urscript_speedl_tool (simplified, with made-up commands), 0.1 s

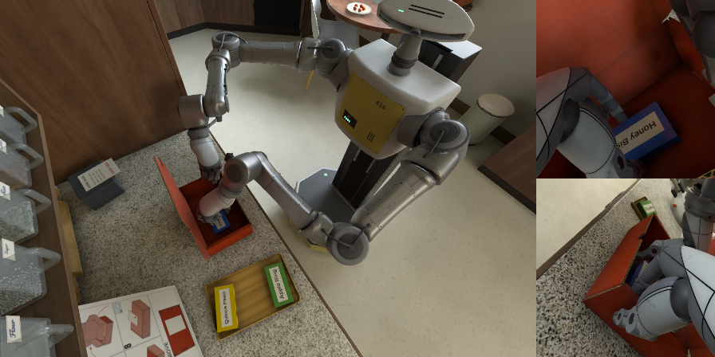R -199 698 431, -23 96 -17, 53 -2 -85, 0, tips 18 49 133, 17 68 135, 7 48 67, -11 46 60. L -169 722 303, 0 100 -1, 87 0 50, 32, tips 13 -17 134, 16 -83 135, 7 -48 67, -11 -46 60. Base. Camera 1647, 0 85 52, 100 0 0

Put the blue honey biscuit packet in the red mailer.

right: speedl(in_tool([0.000, 0.000, 0.000, 0.00, 0.00, 0.00]), a=5)
right: rq_move(255)
right: set_thumb([0.000, 0.000, 0.000])
right: set_index([0.000, 0.000, 0.000])
right: set_middle([0.000, 0.000, 0.000])
right: set_ring([0.000, 0.000, 0.000])
left: speedl(in_tool([-0.001, 0.001, -0.004, 0.00, 0.00, 0.00]), a=5)
left: rq_move(169)
left: set_thumb([-0.008, 0.025, 0.000])
left: set_index([0.000, -0.015, 0.000])
left: set_middle([0.000, 0.000, 0.000])
left: set_ring([0.000, 0.000, 0.000])
set_base([0.000, 0.000, 0.00])
